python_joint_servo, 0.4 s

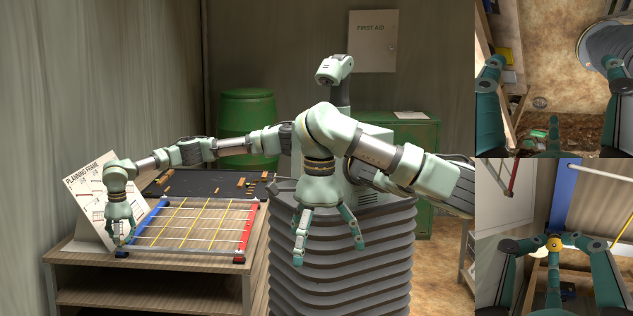R joints 79 40 -84 55 -128 101 37, 615 -390 56, 1 0 -100, -59 81 0, 21, tips 0 -18 146, 17 10 146, -15 8 145. L joints 119 72 -90 108 -132 148 -111, 383 417 327, 0 0 -100, 0 -100 0, 142, tips 0 82 147, 71 -41 147, -71 -41 147. Torso joints 357. Base. Camera 904 1159 743, -41 -87 -26, -90 43 -2
right.servo_j([1.375, 0.703, -1.457, 0.954, -2.227, 1.760, 0.640])
right.gripper.move(0.021)
right.move_thumb(0.000, -0.018, 0.146)
right.move_index(0.017, 0.010, 0.146)
right.move_middle(-0.015, 0.008, 0.145)
left.servo_j([2.079, 1.257, -1.578, 1.882, -2.310, 2.583, -1.932])
left.gripper.move(0.142)
left.move_thumb(0.000, 0.082, 0.147)
left.move_index(0.071, -0.041, 0.147)
left.move_middle(-0.071, -0.041, 0.147)
torso.move(0.357)
base.move(0.000, 0.000, 0.000)

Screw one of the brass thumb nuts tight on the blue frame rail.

right.servo_j([1.319, 0.702, -1.322, 0.961, -2.360, 1.843, 1.741])
right.gripper.move(0.006)
right.move_thumb(0.000, -0.005, 0.139)
right.move_index(0.000, -0.001, 0.136)
right.move_middle(0.002, 0.000, 0.136)
left.servo_j([2.080, 1.258, -1.578, 1.885, -2.310, 2.584, -1.932])
